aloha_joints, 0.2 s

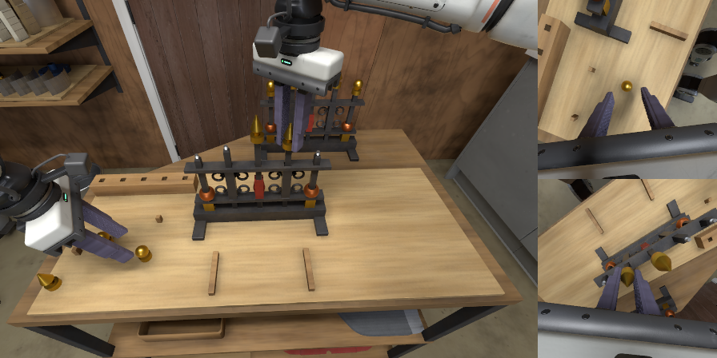R joints 108 14 -97 70 -73 94 -84, 528 -64 243, 0 0 -100, 65 76 0, 24. L joints 91 73 -99 119 -90 67 -17, 414 272 92, 13 -24 -96, -88 -48 0, 52. Torso joints 361. Base. Head -3 46. Camera 150 -4 531, 69 -4 -72, -5 -100 0
[1.583, 1.279, -1.736, 2.073, -1.567, 1.168, -0.292, 0.41, 1.885, 0.249, -1.693, 1.224, -1.276, 1.634, -1.472, 0.18, 0.361, 0.000, 0.000, 0.000, -0.053, 0.801]

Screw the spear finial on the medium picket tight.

[1.582, 1.279, -1.736, 2.073, -1.567, 1.167, -0.292, 0.41, 1.914, 0.248, -1.742, 1.227, -1.233, 1.599, -0.983, 0.14, 0.361, 0.000, 0.000, 0.000, -0.050, 0.801]
